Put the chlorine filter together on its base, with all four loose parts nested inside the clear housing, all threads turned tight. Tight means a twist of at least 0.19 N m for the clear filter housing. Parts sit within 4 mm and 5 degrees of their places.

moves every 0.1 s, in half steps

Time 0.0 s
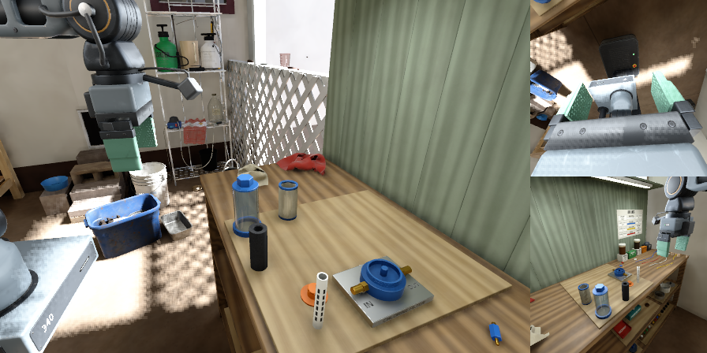C525 R446543353499600499514500401094e362500353

hold
R500496500
R500482500e500482500
R500466500e500464500
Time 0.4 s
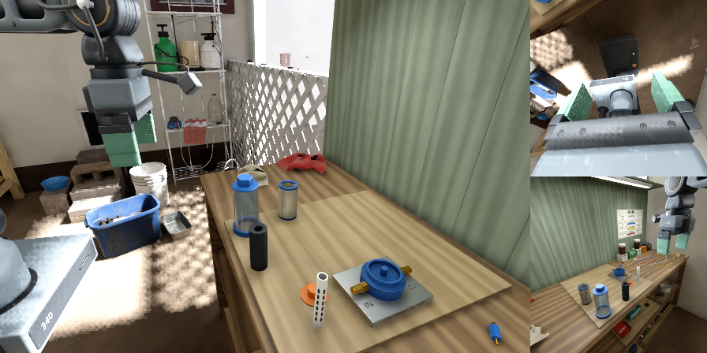C525 R446540353499600499514500401094e362498353

R500454500e500456500
R500450500e502458500
R500452500e502458500
R500456500e500458500
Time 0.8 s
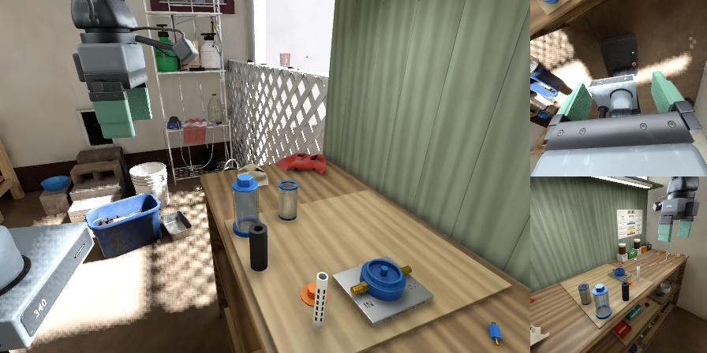C525 R446530353499600500514500401094e362489353

R500458500e500458500
R500462500e500458500
R500472500e500458500
R500486500
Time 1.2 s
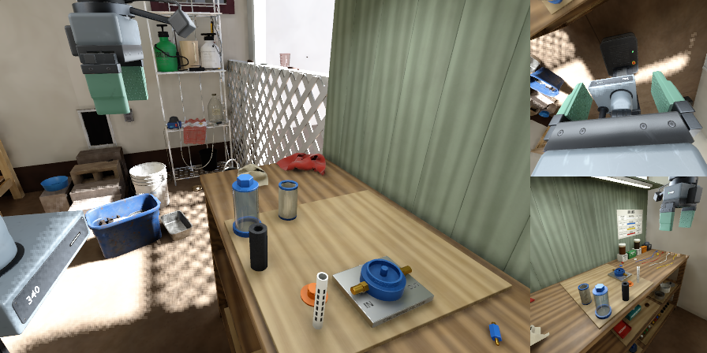C525 R446523353499600500514500401094e362480353

hold
hold
hold
hold
B501500500
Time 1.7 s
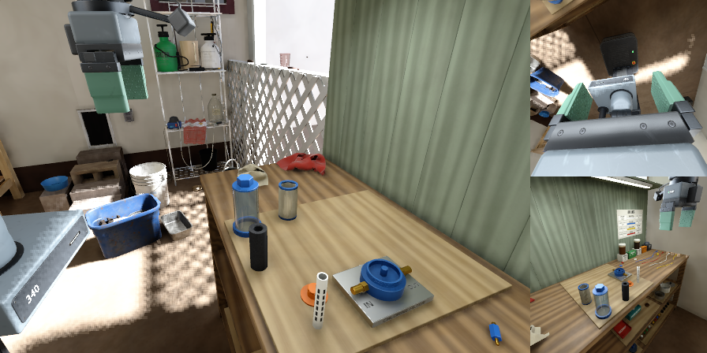C525 R446523353499600500514500401094e362479353

B507500501
B519500504
B532500507
B544500509
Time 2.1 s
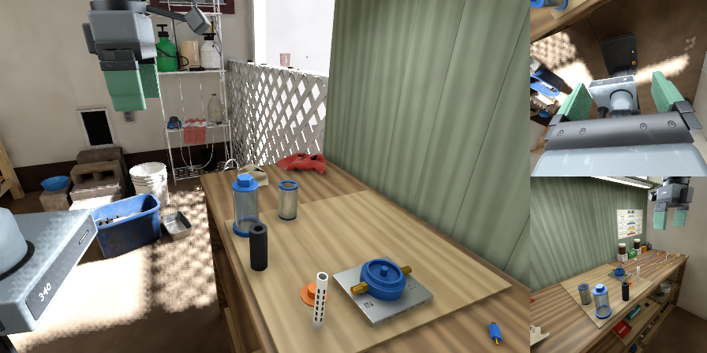C525 R451522355499600500515500401094e370479355

B552501511
B558501512
B562501512
B562501511
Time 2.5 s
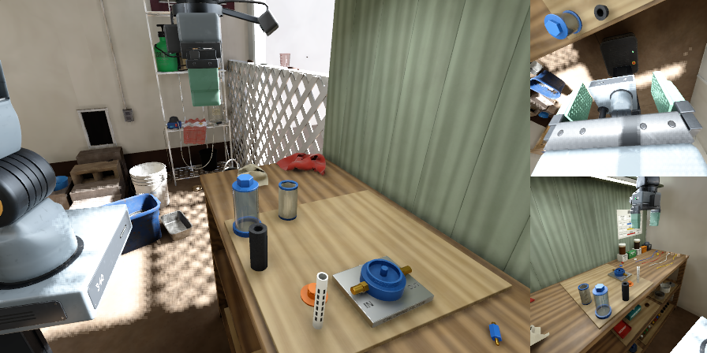C525 R478523364499600499519500402094e394479360

B558501511
B551500509
B542500507
B531500507
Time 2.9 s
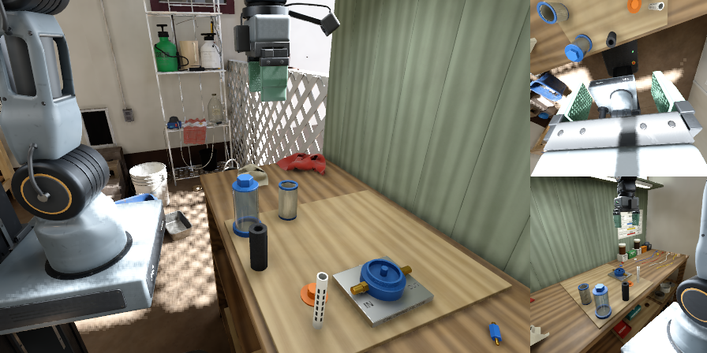C525 R500523371499600499522500402094e416479365

B517500504
hold
hold
hold
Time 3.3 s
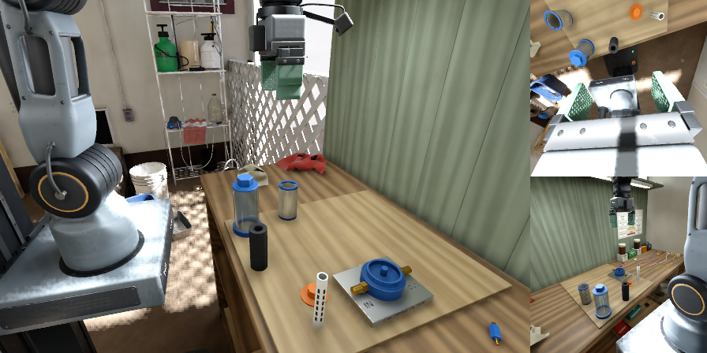C525 R504522373499600499522500403094e420479366

hold
hold
hold
R504512489
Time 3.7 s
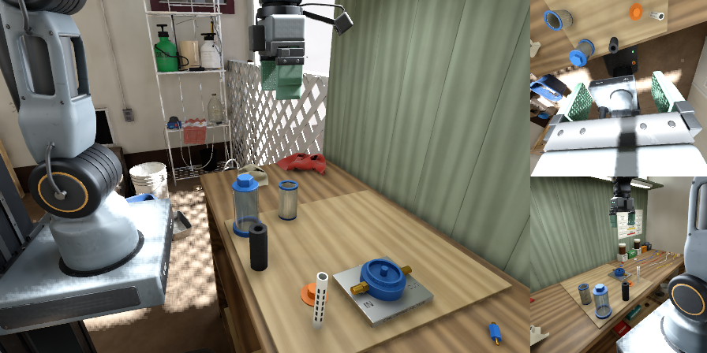C525 R504522373499600499522500403094e420479366

R511526478500502500500
R517544467500504500500
R520562459500506500461
R523576452500506500500
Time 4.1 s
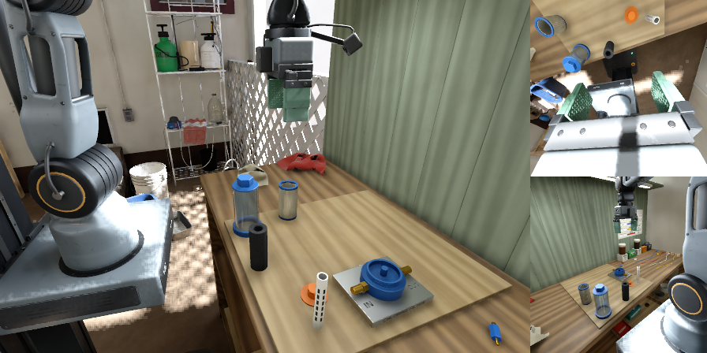C525 R507532366499600500520500402094e423479365

R525584448500508498500
R525588448500510498500
R523588450500510498500
R523588450500508500500
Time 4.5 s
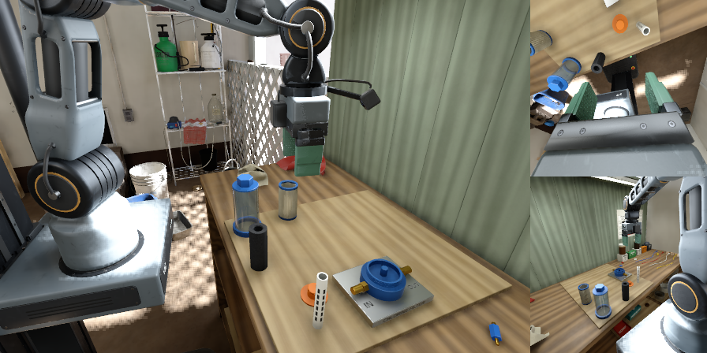C525 R512549356499600500514500401076e431481363

R525588450500508500500
R525588452498510498500
R523590452498510498500
R522586454500506498500
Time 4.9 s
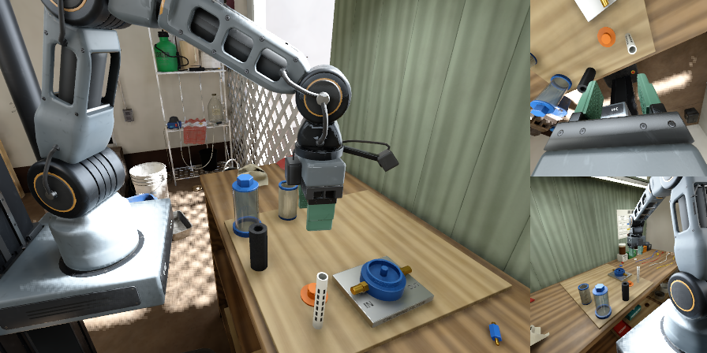C525 R517568346499600500507500400055e443485359

R520578459500506498500
R514562470
R510546482
R505528491
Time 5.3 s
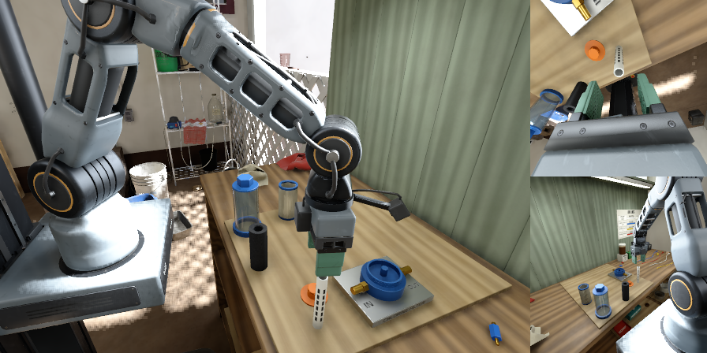C525 R521584338500600500504500400055e451490355

R502514498
R500506500
hold
hold
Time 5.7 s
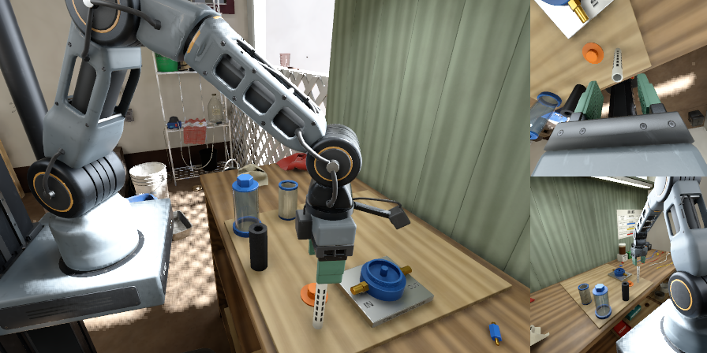C525 R521587337500600500504500400055e452490355

R500500500
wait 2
R500518502
R501536504
R500544502500502502500
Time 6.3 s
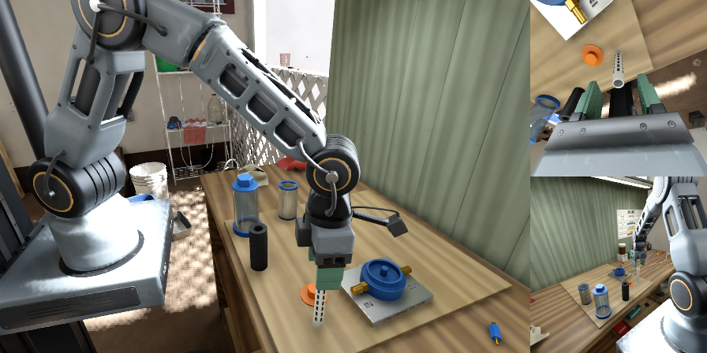C525 R521592338500600500504500400055e454492355

R500546502500502502460
R500544500500500500460
R500538500500500500460
R498522500
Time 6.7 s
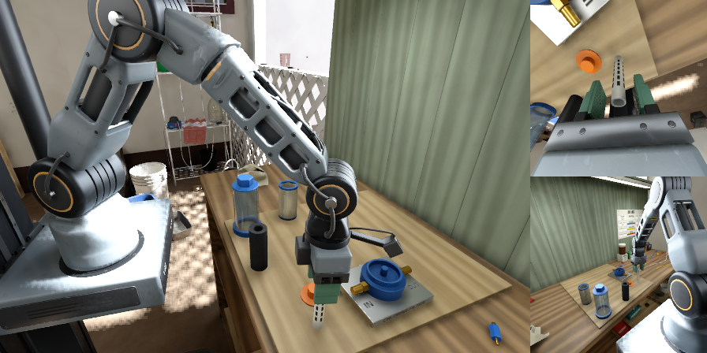C525 R521601338499600500503500400041e459495353

R500506500500500500464
R500500500
hold
hold
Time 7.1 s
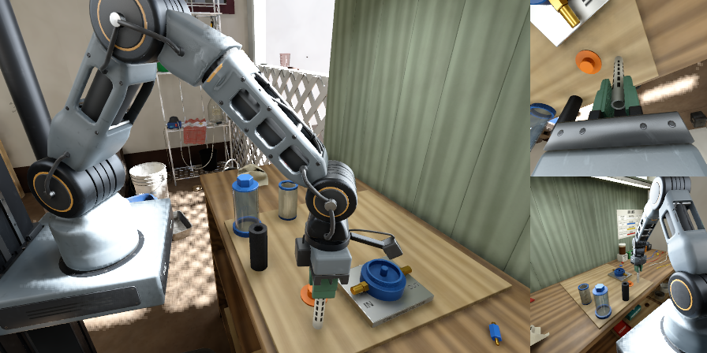C525 R521601338499600500503500400018e459495353

hold
R500484500
R500468500
R500460500
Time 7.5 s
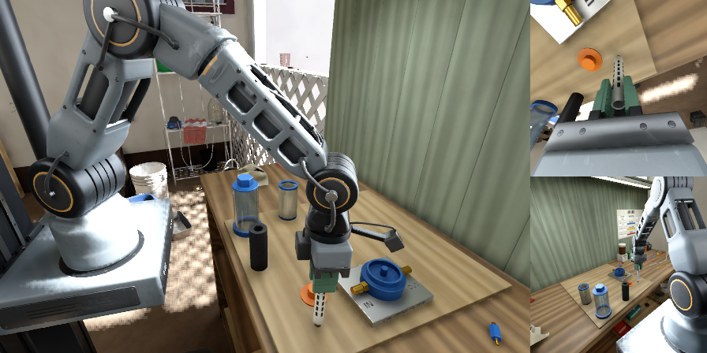C525 R521596338499600500503500400018e458494354

R500460502
R509458507
R522452513
R546448524
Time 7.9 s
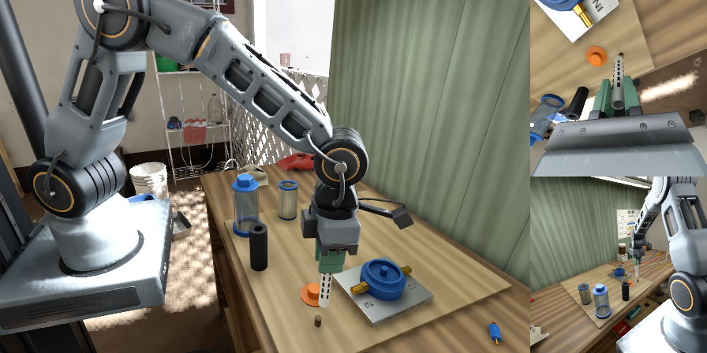C525 R525587340499600500503500400018e455492355

R566446535
R579450543500498498500
R586456546
R588464548
